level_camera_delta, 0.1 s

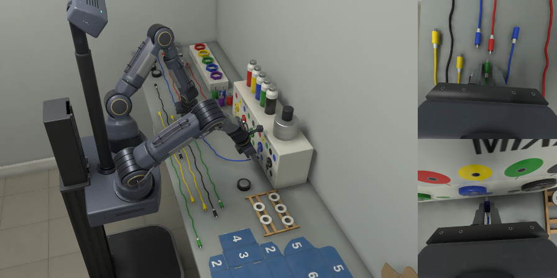R 202 1241 1338, 45 89 13, 28 0 -96, 12. L -121 1280 1702, -13 88 45, 96 0 28, 23. Base. Camera 1301, 0 65 76, 100 0 0

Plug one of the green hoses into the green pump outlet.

R510500503500500500488 L500507499500500500477 B500500500
